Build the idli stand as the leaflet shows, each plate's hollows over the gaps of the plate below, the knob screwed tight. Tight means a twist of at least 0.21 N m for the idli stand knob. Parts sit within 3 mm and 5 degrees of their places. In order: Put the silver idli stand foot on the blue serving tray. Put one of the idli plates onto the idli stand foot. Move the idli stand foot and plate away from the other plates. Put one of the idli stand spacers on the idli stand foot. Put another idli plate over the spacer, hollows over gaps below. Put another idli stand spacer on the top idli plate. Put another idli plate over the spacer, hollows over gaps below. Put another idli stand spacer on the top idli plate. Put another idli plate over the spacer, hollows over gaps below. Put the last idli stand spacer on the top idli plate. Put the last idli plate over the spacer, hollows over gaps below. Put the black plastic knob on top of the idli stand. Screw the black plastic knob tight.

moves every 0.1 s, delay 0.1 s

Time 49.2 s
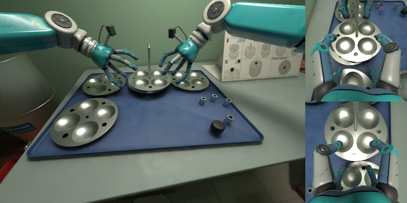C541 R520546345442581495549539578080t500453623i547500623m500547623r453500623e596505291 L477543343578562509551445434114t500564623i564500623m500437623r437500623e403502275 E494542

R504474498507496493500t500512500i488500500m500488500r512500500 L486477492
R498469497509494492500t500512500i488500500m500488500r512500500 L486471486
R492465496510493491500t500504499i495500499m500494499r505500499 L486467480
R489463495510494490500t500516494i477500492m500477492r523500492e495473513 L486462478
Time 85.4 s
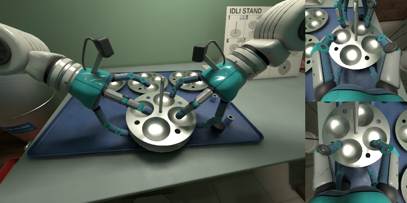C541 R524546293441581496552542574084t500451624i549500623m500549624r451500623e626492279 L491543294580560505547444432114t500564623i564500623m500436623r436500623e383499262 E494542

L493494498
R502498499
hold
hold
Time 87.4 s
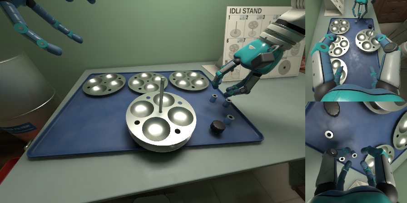C541 R556544313471595513492484598038t500474623i525500623m500525623r474500623e635474274 L463503313578562507550444434114t500564623i564500623m500436623r436500623e371475257 E494542

R506504504504495497500 L495498504
Re501497500 L498499500
hold
R500498499
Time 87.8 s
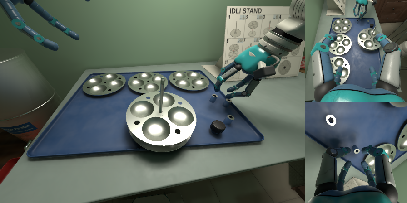C541 R560547315474595517482478596040t500473623i526500623m500527623r473500623e635474274 L460502315579561507550444434114t500564623i564500623m500436623r436500623e371475257 E494542

hold
hold
R498508501t500505500i496500500m500495500r505500500
R495517504
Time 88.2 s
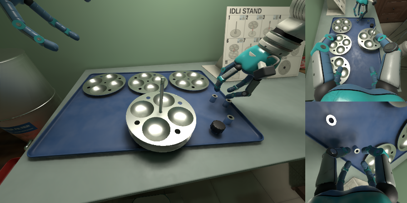C541 R560547315474595517482478596040t500473623i526500623m500526623r473500623e635474274 L460502316579561507550444434114t500564623i564500623m500436623r436500623e371475257 E494542

R494519504t500505500i496500500m500495500r505500500
R495515503t500505500i496500500m500495500r505500500
R497510501t500505500i496500500m500495500r505500500
R499505500t500505500i496500500m500495500r506500500
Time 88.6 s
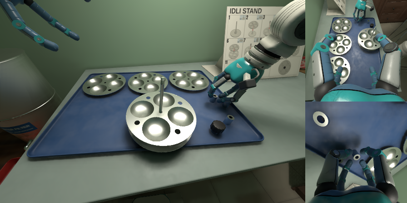C541 R557555317474595517482478596026t500480623i521500623m500520623r480500623e632479276 L460502316578562507550444434114t500564623i564500623m500436623r436500623e371475257 E494542

R500501500t500505500i496500500m500495500r506500500
Rt500505500i496500500m500495500r506500500
Rt500505500i495500500m500495500r506500500
Rt500500499i495500500m500499499r502500499
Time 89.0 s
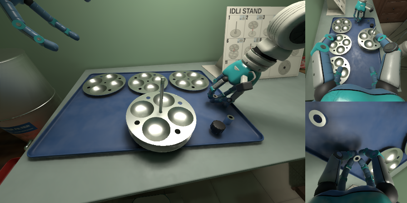C541 R557556317474595517483478596016t500486624i517500623m500516624r486500624e632481276 L460502316579561507550444434114t500564623i564500623m500436623r436500623e371475257 E494542

Rt500500499i495500500
Rt500505498i496500498m500493497r507500497
R500498499t500509496i491500494m500487494r513500494
R500491499t500510496i489500493m500486494r515500493
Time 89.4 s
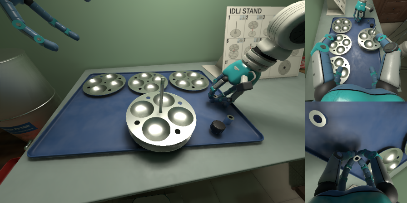C541 R557556317474595517482478596014t500487623i514500623m500515623r487500623e632481276 L460502316579561507550444434114t500564623i564500623m500436623r436500623e371475257 E494542

R499482499
R496472498i490500495
R491465495500501500500
R479464489500504500500
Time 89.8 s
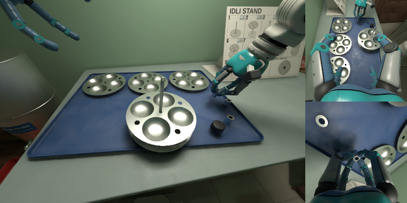C541 R556547317474595517483478596012t500488623i514500622m500514623r488500623e633477276 L460502316579561507550444434114t500564623i564500623m500436623r436500623e371475257 E494542

R467466483500506500500e484492518
R463466482500507500500
R465464482500507500500
R466463483500507500500
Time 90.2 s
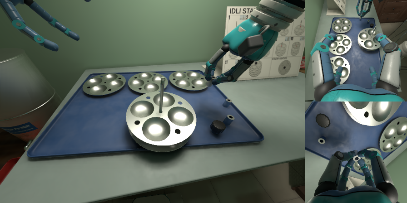C541 R543532310476595520491478597012t500488623i514500622m500514623r488500623e627473283 L460502316579561507550444434114t500564623i564500623m500436623r436500623e371475257 E494542

R466463482500507500500
R464465482500507500500i491500496m501488494
R463469481499507500500
R463479482500506500500
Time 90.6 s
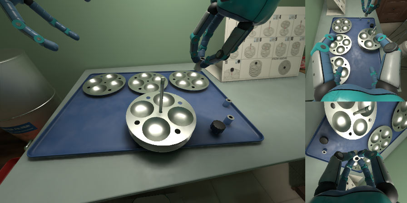C541 R528517303478595522502478597012t500488623i514500622m500514623r488500623e614469293 L460502316578562507550444434114t500564623i564500623m500436623r436500623e371475257 E494542

R466490483500506500500e458495518
R474498487500504501500e469499512
R483501491500503501500 Le499497500
R493502495
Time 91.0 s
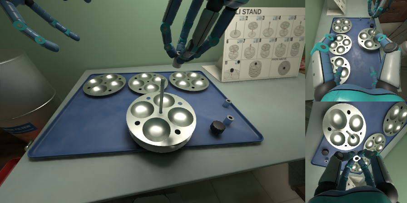C541 R515514297480595523509478597012t500488623i514500622m500514623r488500623e597466301 L460502316579561507550444434114t500564623i564500623m500436623r436500623e371475257 E494542

R498498499
Rt500509495i491500496m501488494
Rm501488494
Rm501488494
Rm501487494
Ri492500496m502487494
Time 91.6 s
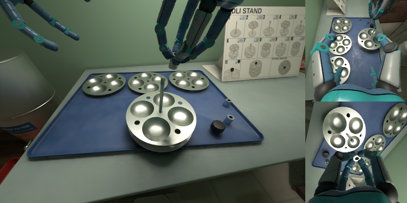C541 R514514296480595523510478597012t500488623i514500622m500514623r488500623e594467302 L460502316578562507550444434114t500564623i564500623m500436623r436500623e371474257 E494542

Rm502487494
Rm502487494
Ri492500497m502487494
R499499498500500499500m502487494
R493500493498500497500m502487493
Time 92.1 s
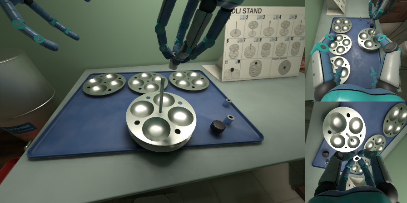C541 R514514296480595523510478597012t500488623i514500623m500514623r488500623e595467302 L460502316579561507550444434114t500564623i564500623m500436623r436500623e371474257 E494542

R486501488496500494500m502487493
R485501488496500494500m502487493
R488501490496500495500m502487494
R494502494m502487494
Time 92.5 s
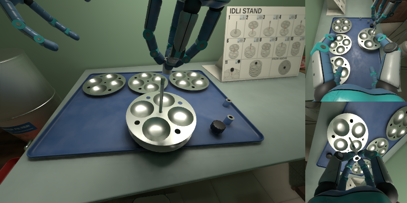C541 R509515293486597519508482598012t500488623i514500623m500513623r488500623e586466304 L460502316579561507550444434114t500564623i564500623m500436623r436500623e371474257 E494542

R499502498m502487494
R501502499m502487493
R500502499i491500496m503487493
R500502499m503487493
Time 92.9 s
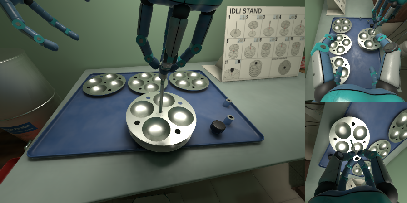C541 R508517291488598517508484598012t500488623i514500623m500514623r488500623e583467305 L460502316579561507550444434114t500564623i564500623m500436623r436500623e371474257 E494542

R500501499t501510495m503487494
R500501499t501510495m503487494
R500501499t501510495m503487494
Rm503487493r512500493
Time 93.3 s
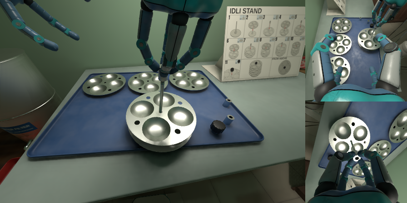C541 R508518291488598517508484598012t500488623i514500623m500514623r488500623e583468305 L460502316579561507550444434114t500564623i564500623m500436623r436500623e371474257 E494542

Rm503487493
Rm503487493
Rt501510495m503487494r512500494
Rt501510495m503487494
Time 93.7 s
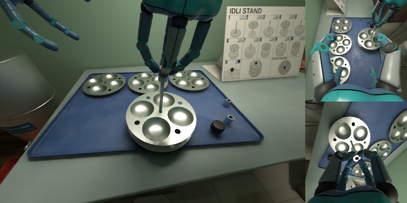C541 R508518291488598517508484598012t500488623i514500623m500514623r488500623e583468305 L460502316579561507550444434114t500564623i564500623m500436623r436500623e371474257 E494542

Rt501510495m503487494
R500499499t501509495i492500496m503488493r511500494
R500503499t501508496i494500497m503489494r510500495
R500509499t500507496m503490495r509500496
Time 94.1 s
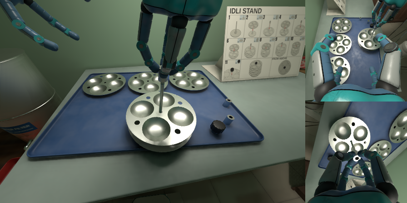C541 R508518291488598517508484598012t500488623i514500623m500514623r488500623e583468305 L460502316579561507550444434114t500564623i564500623m500436623r436500623e371474257 E494542

R500513499t500506497m503491496r508500496
R500514499m503491496
R500514499i495500497m503492496r508500496
R501515499501500501500i495500498m503492496
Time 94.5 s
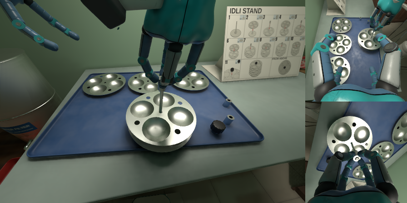C541 R508524291488598517508484598012t500488623i514500623m500514623r488500623e583472304 L460502316579561507550444434114t500564623i564500623m500436623r436500623e371474257 E494542

R501515498505500504500t500505497m503492496
R502514498510500508500m502492496r507500496
R502514498513500511500i495500498m502492497
R502515498514500512500m503492497
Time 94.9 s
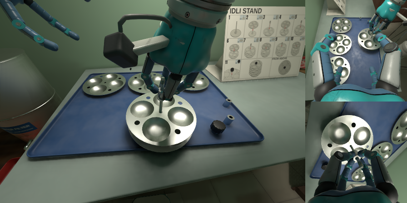C541 R508531291480594526510475596013t500488623i515500623m500514623r488500623e585477303 L460502316579561507550444434114t500564623i564500623m500436623r436500623e371474257 E494542

R502515498514500512500m502492497r507500497
R501515498512500510500t500505498m502491496
R501515499508500506500m502491495
R501514499m502491495e503510496
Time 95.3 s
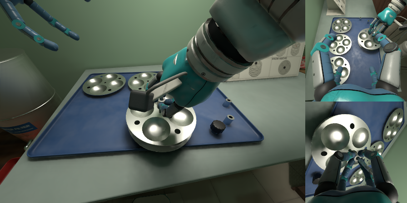C541 R508538291466584542515460591014t500488623i515500623m500515624r488500623e591486300 L460502316579561507550444434114t500564623i564500623m500436623r436500623e371474257 E494542

R500511500m502490495
R500507500m502490495
R500503500m502490496r506501498
Ri493501496m502490495r507501497
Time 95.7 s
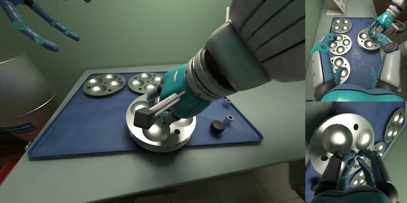C541 R508542291465583544516459590014t500488623i515500623m500515624r488500623e592490299 L460503316578562508550444434114t500564623i564500623m500436623r436500623e371474257 E494542

Ri492501496m503489495r507501497
Rt501505498i491501496m503488494r508501497
Rt500504498i494501497m502491495r506501497
Rt500501499i498500499m501497498r502500499
Rt500499500i501500500m500501500r499500500
Rt500498500i502500500m500502500r498500500
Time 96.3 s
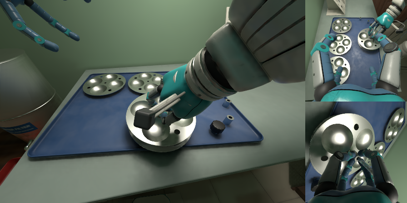C541 R508542291465583544516459590015t500488622i516500623m500516624r488500623e592490299 L460503316579561507550444434114t500564623i564500623m500436623r436500623e371474257 E494542

Rt500496500i503500500m500503500r497500500
Rt500496500i504500500m500504500r496500500
Rt500493501i506500500m500505500r492500501
Ri503500500m500503500
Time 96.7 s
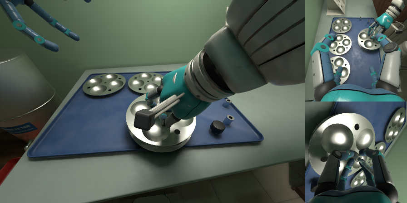C541 R508543291465583544516459590023t500484622i520500623m500520624r484500623e592490299 L460502316579561507550444434114t500564623i564500623m500436623r436500623e371474257 E494542

Rt500496500m500501499
Rt500498500r498500500
R500497499
R501491498498500498500
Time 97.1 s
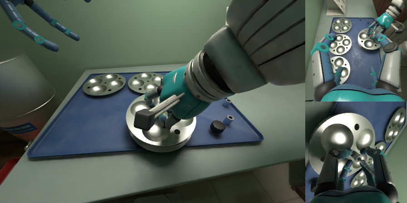C541 R508543291465583544516459590030t500479623i522500623m500522623r479500623e592490299 L460502316579561507550444434114t500564623i564500623m500436623r436500623e371474257 E494542

R501483498495500496500
R500475499491500493500
R500468499488500490500e487467510
R500460498490500491500e489463510
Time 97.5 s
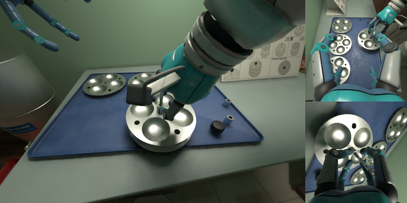C541 R508535291472589535512467594030t500479623i522500623m500522623r478500623e590485301 L460502316578562507550444434114t500564623i564500623m500436623r436500623e371474257 E494542

R500456497493500494500e491467506
R501458497495500496500e496469504
R501464497496500497500e496475502
R500479498
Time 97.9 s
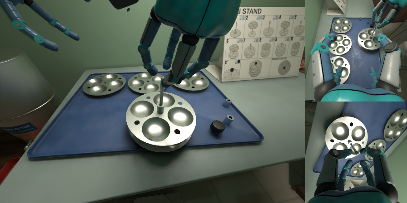C541 R509518290480594526509475596030t500479623i522500623m500522623r478500623e586470304 L460502316578561507550444434114t500564623i564500623m500436623r436500623e371474257 E494542

R500492499
hold
hold
R501498505499501501500t500496500i504500500m500504500r496500500 L503499503500499501500t500496500i496500500m500505500r504500500
R501497511497503502500t500487500i512500500m500512500r487500500 L506499508500499503500t500488500i488500500m500512500r512500500
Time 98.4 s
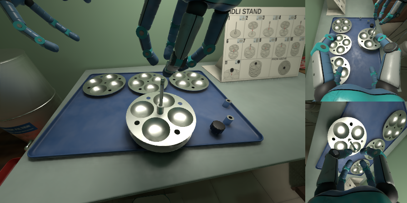C541 R509515289481595525509477597030t500479623i522500623m500522623r478500623e586466304 L460503316578562507550444434114t500564623i564500623m500436623r436500623e371474257 E494542

R501496516496504503500t500480500i520500500m500520500r480500500 L508500512500500504500i488500500m500512500r512500500
R501496519495504504500t500476500i525500500m500525500r475500500 L509502513500500505500t500492500i495500500m500505500r510500500
R501498523495505505500t500474500i527500500m500527500r473500500 L510505514500500506500t500496500i495500500m500505500r505500500
R502501525494506506500t500478500i524500500m500524500r476500500 L512508516500500506500t500504500i493500500m500507500r506500500
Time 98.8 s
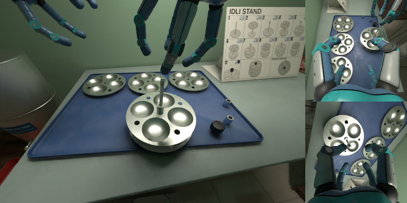C541 R509514296478596520515483597068t500459624i540500624m500540623r460500624e591467303 L463504320575566508553447434092t500552623i553500623m500447623r448500623e375473263 E494542

R502504527494506506500i516500499r484500499 L512513517500500507500t500489500i472500497m500528497r525500497
R502508527494506506500 L511517515499500508500t500498500i499500500m500501500r499500500
R501511526493506506500 L509520513499500507500r494500500
R501512525493506507500 L508522511500500507500
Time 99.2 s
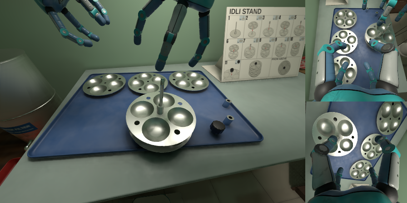C541 R510516308472595514525493597112t500437624i563500624m500563624r437500624e597472301 L468510328568573507558452435070t500546624i537500623m500463622r463500623e383473271 E494542

R502514525494506507500 L508523510500500507500
R502514525494506506500 L507523509500499507500
R502514526494506506500 L507523510500499507500
R501514526494506506500 L508522510500500507500r499500500
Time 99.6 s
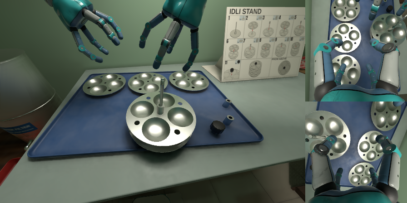C541 R510522319464593506533506594113t500437624i564500623m500563623r436500623e600478299 L471520332560580506563457435085t500550624i548500623m500451623r452500623e390476276 E494542

R502514525494506506500 L508522511500500507500
R502515524494506506500 L508522511500500507500
R501515524494506506500 L509522511499500507500
R501516523493506506500 L509521512500500507500
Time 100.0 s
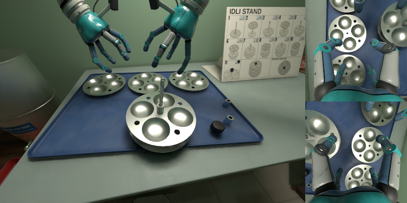C541 R510529330456590501541519589113t500437624i564500623m500563623r436500623e599484298 L474531337552586505567464436085t500550624i549500623m500451623r451500623e399478281 E494542

R502517523493506506500 L509520513500500507500
R502517522494506506500 L509519512500499506500
R501516519495506505500 L508516510500499506500
R501515516495505505500 L507514509500500505500
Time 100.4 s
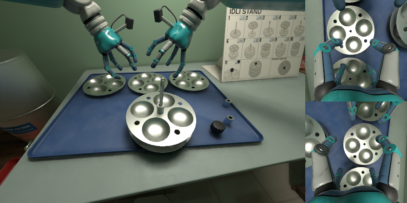C541 R511537340448585496546532583113t500437624i564500623m500563623r436500623e595490298 L478541343543590505571470436085t500550624i549500623m500451623r451500623e410481285 E494542

R501512513496504504500 L506510508500500504500
R500509511497504503500 L505508506500500503500
R500506508498503502500 L503505505500500503500
R501504504499502501500 L502504503
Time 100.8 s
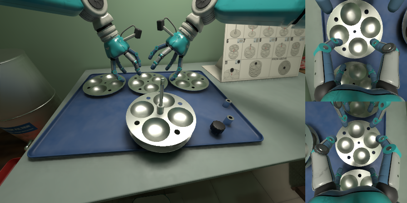C541 R511543347443582494549540577113t500437624i564500623m500563623r436500623e591494297 L480546347537593504573474436085t500550624i549500623m500451623r451500623e419482287 E494542

R501502501
L501500499
hold
R500498499
